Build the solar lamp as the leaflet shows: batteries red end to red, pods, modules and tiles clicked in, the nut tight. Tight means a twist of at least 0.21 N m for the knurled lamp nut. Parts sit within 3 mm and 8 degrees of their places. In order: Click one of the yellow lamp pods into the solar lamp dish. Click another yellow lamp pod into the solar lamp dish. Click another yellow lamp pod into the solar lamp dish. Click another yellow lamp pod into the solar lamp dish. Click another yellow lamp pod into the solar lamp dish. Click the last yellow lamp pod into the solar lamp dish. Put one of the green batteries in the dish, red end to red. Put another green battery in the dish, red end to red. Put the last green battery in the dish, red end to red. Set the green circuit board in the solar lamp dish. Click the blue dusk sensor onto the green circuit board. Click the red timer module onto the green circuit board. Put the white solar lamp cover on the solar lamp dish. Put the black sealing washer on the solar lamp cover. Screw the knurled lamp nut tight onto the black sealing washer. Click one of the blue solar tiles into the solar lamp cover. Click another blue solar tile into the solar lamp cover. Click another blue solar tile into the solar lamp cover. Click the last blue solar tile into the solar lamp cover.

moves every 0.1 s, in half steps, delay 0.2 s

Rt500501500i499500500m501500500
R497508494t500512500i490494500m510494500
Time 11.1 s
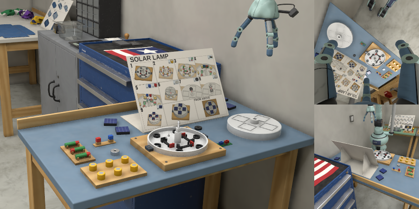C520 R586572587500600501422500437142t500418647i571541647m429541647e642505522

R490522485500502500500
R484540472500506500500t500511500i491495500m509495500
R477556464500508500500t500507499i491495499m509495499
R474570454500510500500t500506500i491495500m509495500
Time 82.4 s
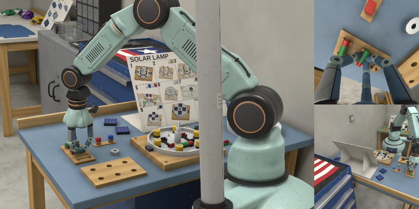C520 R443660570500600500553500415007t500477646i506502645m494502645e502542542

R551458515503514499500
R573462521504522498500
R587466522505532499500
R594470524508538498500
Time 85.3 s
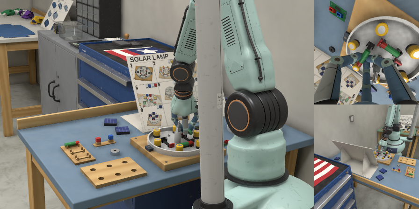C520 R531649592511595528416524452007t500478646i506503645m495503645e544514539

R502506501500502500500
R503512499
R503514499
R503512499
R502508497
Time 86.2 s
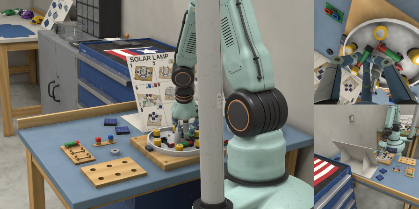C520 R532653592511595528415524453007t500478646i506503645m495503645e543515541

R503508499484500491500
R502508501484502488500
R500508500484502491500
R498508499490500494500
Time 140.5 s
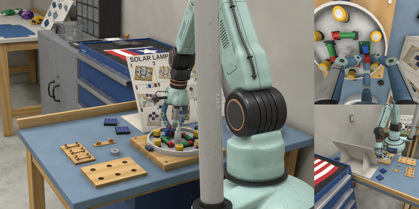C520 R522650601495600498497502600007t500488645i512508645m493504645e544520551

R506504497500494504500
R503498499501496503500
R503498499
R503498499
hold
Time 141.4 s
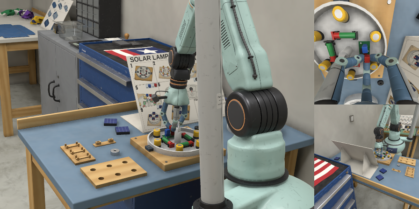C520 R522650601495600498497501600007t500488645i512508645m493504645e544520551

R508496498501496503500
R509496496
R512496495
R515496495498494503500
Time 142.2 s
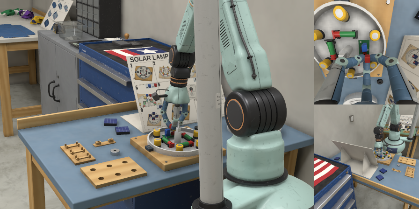C520 R522649602495600498497502600007t500488645i512509645m493505645e544520551

hold
hold
R508508491
R501500498500500500500
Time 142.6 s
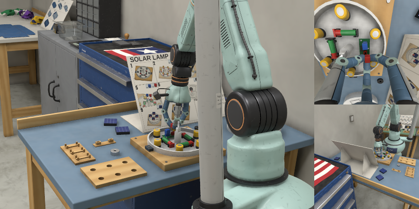C520 R523648602494600497497502600007t500489645i512509646m493505645e545520551

hold
hold
hold
hold
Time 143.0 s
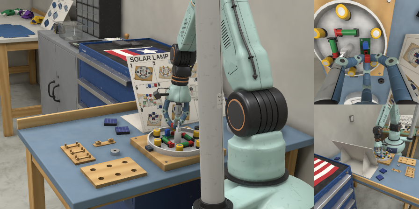C520 R523648601495600496497504600007t500488645i512508646m493504645e545520551

R501500498
hold
R502510497503498502500
R504518493506496501500
R505522491506498501500
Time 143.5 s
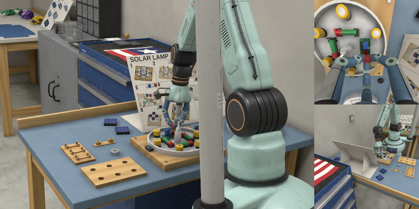C520 R523648602494600496496503600007t500488645i512508646m493504645e545520551

R505526491
hold
R503524490
hold
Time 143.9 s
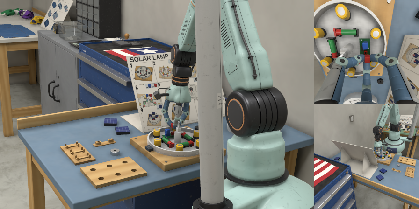C520 R523648602494600496496503600007t500488645i512509646m493504645e545520551

hold
R503510486
R503516486
R503516486
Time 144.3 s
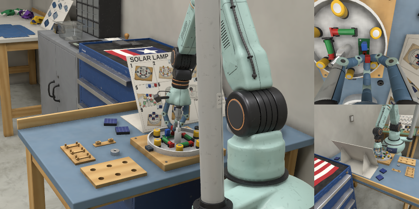C520 R523651602494600497496503600007t500489645i512509646m493505645e544521552

R503514486
R503516486
hold
hold
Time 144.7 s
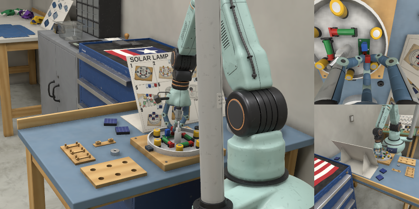C520 R523652602494600497496503600007t500490645i512510646m493505645e544521553

R503518488
R503520488
hold
hold
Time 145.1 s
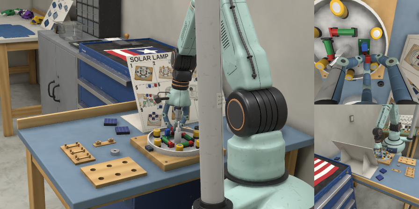C520 R523652602494600496496503600007t500490645i512510646m493505645e544522553

hold
R503514490506498501500
R501508494504498500500
R500500496
R501496498503500502500
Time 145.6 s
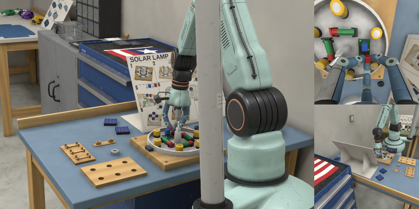C520 R523652602494600496496504600007t500490645i512510646m493505645e544522554

R501494498
hold
hold
hold
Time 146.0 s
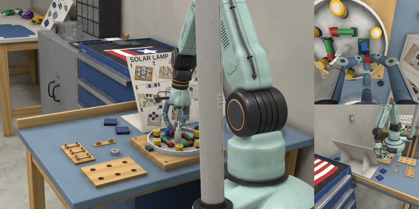C520 R523651602494600496496503600007t500489645i512509646m493505645e544521553

R501496498
R500492500
R499492497503498499500
R501496494504498498500
R502498489505498496500t500509495i488491493m511493493
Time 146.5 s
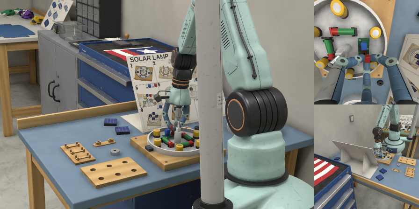C520 R523650603493600497496503600007t500488645i512509646m493505645e544521553

R503500488506498494500t500510495i486490492m513492492
R502500485506498494500
R503500483505498496500
Rt500509494i486489491
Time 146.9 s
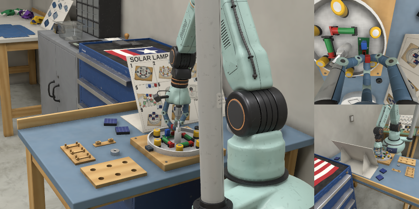C520 R523650603496600500494500600007t500489645i512509646m493505645e544520551

R502502485
hold
hold
hold
R502506485
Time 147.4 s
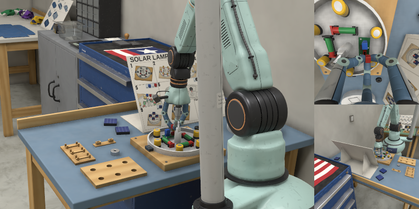C520 R523649602498600500493499600007t500490645i512510646m493506645e544520550

R503508483
R499498497500500500500
hold
R502496497
hold
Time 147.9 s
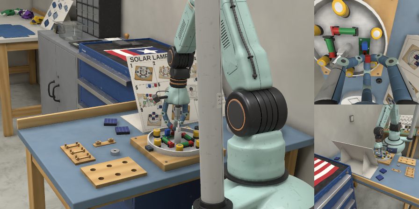C520 R523650602498600498493501600007t500489645i512509646m493505645e543520551

hold
hold
R504510489504500500500
R505520482505500499500
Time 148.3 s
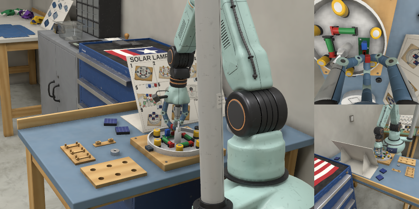C520 R523649602498600500494500600007t500489645i512509646m493505645e543520551

R506520481
R505516482
R507512483
hold
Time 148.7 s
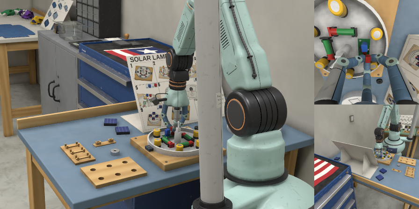C520 R523652602499600500495500600007t500490645i512510646m493506645e543521552

hold
R507516483
R507520483
R506522485
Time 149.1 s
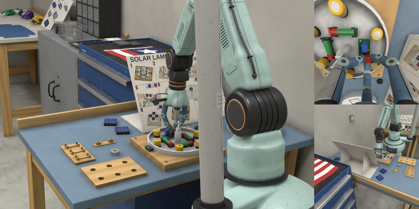C520 R523652602499600500495500600007t500491645i512510646m493506645e543521552

R506524485
hold
R508524486
hold
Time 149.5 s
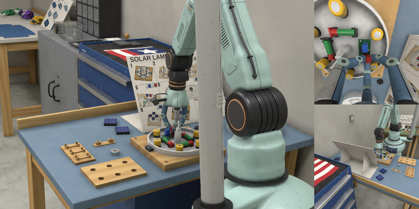C520 R523652602500600499495501600007t500491644i512511646m493506645e542521552

hold
R507518488
R505510491506498501500
R503504495503498502500
R502498497503498502500
R502498497
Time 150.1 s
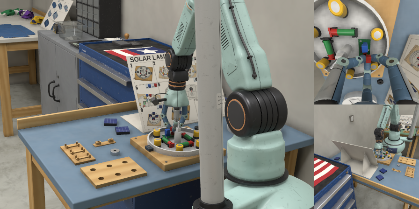C520 R523652602500600499495501600007t500491644i512511646m493506645e542521552

R502498497
R502498497502498501500
hold
hold
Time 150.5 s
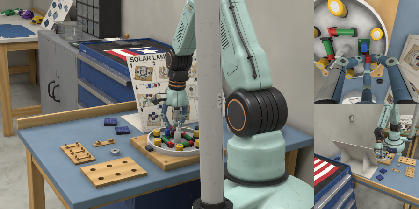C520 R523652602500600500495500600007t500490645i512510646m493505645e542521552

R502496497
R502494497502500501500
R503496495506500501500
R505496491508500502500
R508498491509498501500
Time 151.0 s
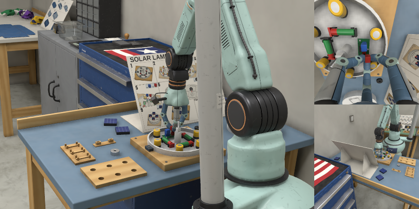C520 R523651602500600500495500600007t500489645i512510646m493505645e543521552

R510498487509498501500
R511500485508498502500
R514500483508498502500
hold
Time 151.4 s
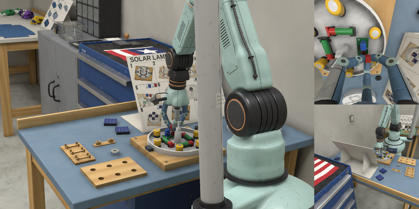C520 R523650603499600507496493600007t500490645i512510646m493506645e543519549

hold
hold
R512504484
R513508482
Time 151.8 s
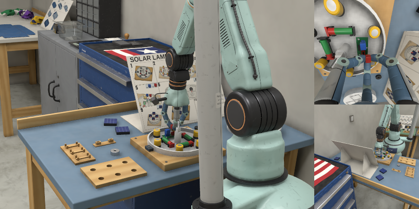C520 R523650603500600509497491600007t500491645i512510646m493506645e543518548

R513510482
R504498498500500500500
hold
R502496497
hold
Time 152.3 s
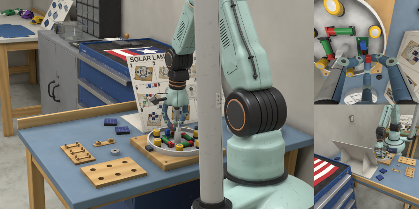C520 R523650603502600506499494600007t500490645i512510646m493506645e543519549

hold
hold
R507510488504494505500
R511518481504492505500
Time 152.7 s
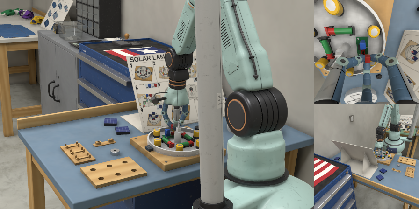C520 R523650603501600508498492600007t500489645i512509646m493505645e543519549

R514520480
R514518483
hold
R513512485
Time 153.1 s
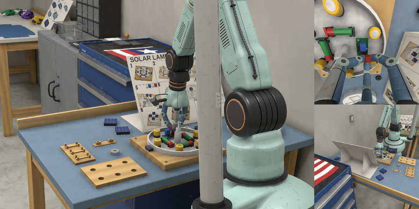C520 R523651602499600508497492600007t500490645i512510646m493505645e543519549

hold
hold
R512516484
R513522485
R513524485
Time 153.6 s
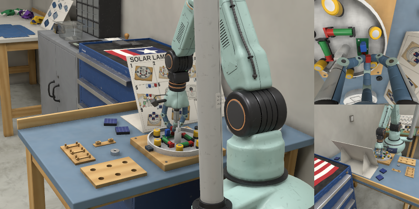C520 R523651602500600508497492600007t500491645i512510646m493505645e543520550

R513526485506492506500
hold
hold
R510518487504494505500
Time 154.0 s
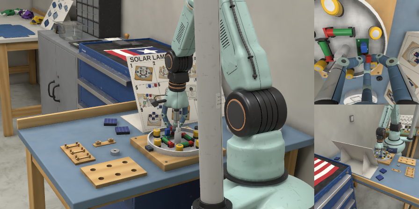C520 R523652602500600508498492600006t500492644i513511646m494505645e543520550

R508512491
R504504493504496505500
R502498497503498502500
R502496497
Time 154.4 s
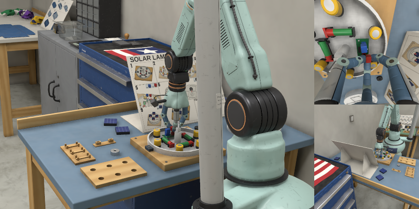C520 R523652602500600508498492600006t500491644i513511646m494505645e543520550

hold
hold
R502496497
R502494497
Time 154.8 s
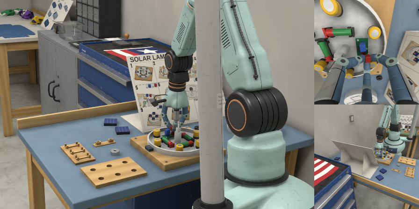C520 R523651603500600509498491600007t500490645i512510646m493505645e543520549

R503494495502498504500
R507496492502496504500
R508498491501496505500
R510498487501494505500
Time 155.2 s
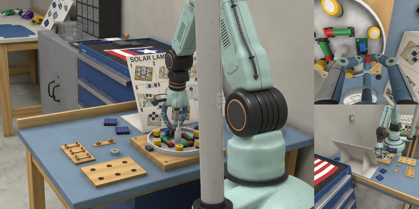C520 R522651603500600509498491600007t500490645i512510646m493505645e543519549

R512498486501494505500
R513498485501494505500
R517498482500492507500
R518498480500490507500
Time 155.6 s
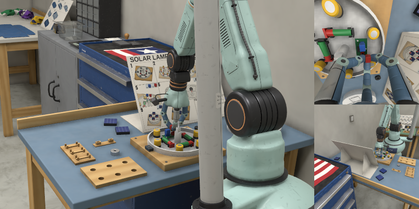C520 R522650603497599511497489599007t500490645i512510646m493505645e544518548

hold
hold
hold
R520502481
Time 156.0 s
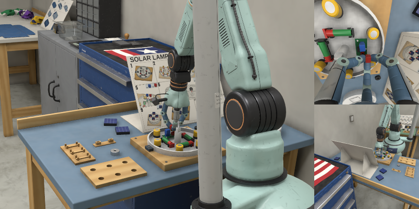C520 R522650603496599511497489599007t500491645i512510646m493506645e544518547

R506498497501500503500
hold
hold
hold
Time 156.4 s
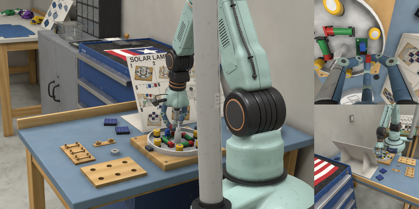C520 R522650603500599511496489599007t500490645i512510646m493505645e543519548

R504500493501494503500
hold
R507502492501496503500
R512508484500494507500
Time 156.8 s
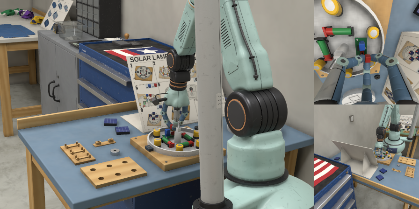C520 R522650603498599511496489599007t500490645i512510646m493505645e544518548

R517516478499492509500
R517520478
R517520478501492505500
hold
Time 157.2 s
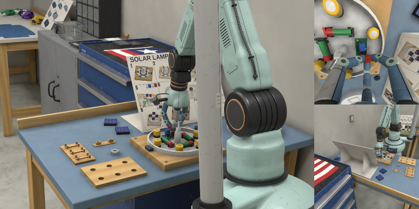C520 R522650603495599510496489599007t500491645i512510646m494505645e544518548

hold
hold
R508508477505492507500
hold
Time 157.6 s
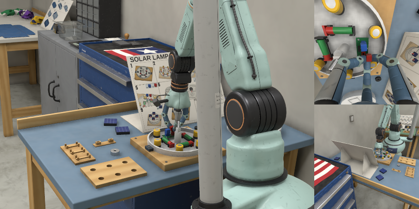C520 R524652603496600509496491600004t500494644i513512647m496504643e544519550

R508510477
R508514477
R508518477
R507520476
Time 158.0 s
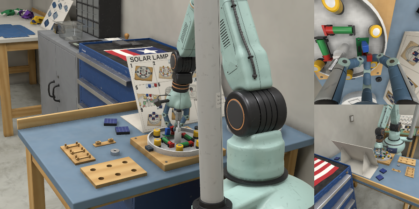C520 R524652603495600509496491600004t500494644i513512647m496504643e544519550

R507522476
R507524476
hold
hold
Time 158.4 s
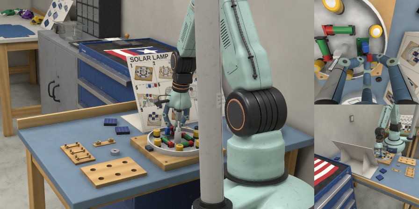C520 R524652603495600508496491600004t500494644i513513647m497504643e544519550

R505516482
R505510487503494502500
R503504490
R501498494502496504500
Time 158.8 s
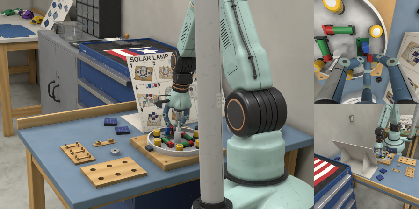C520 R524652603495600508496491600004t500494644i513513647m497503643e544519550

R501496494
hold
R502500492502498501500
hold
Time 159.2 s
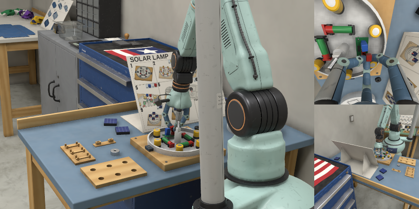C520 R523652603494599509495491599004t500492644i513512647m496502643e544519550

hold
R501496494500498500500
R501494494498498499500
R499492495498498499500
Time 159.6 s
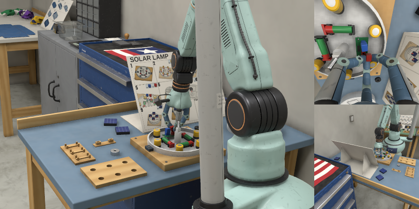C520 R523652603494599509495491599004t500492644i513511647m496502643e544519550

R498490496497500498500
R499486497495500497500
R498482499496498495500
R500482500494500494500i486489492m509494494
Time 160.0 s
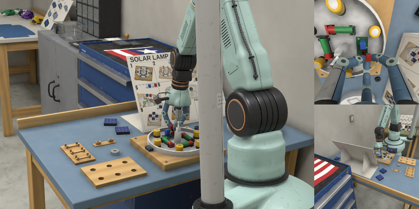C520 R523650603495600506494494600004t500491644i513511647m496502643e544519550

R500482500493500496500
R499484502495500497500t500506497i491493495m504497497
R499488502
hold
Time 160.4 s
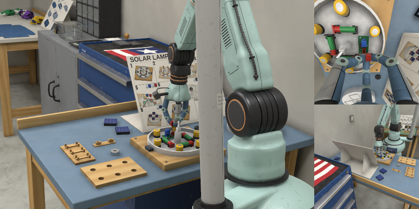C520 R523646603498600501494498600005t500490644i513510647m496501643e544519549

Ri492492495
hold
hold
hold
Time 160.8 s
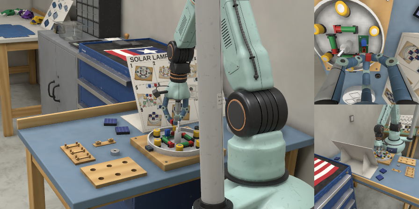C520 R523645603499600501494499600005t500490645i513510647m495502643e544518548

hold
R498500499
hold
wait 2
R487494499
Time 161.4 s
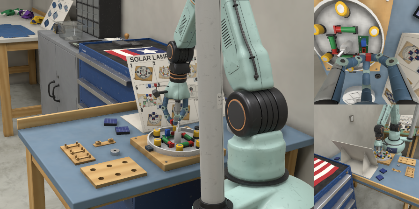C520 R523645603499600501494499600005t500490645i513510647m495502643e544518548

R473488498
R453488494i492492496m504496497
R435494493
R419502493502498501500
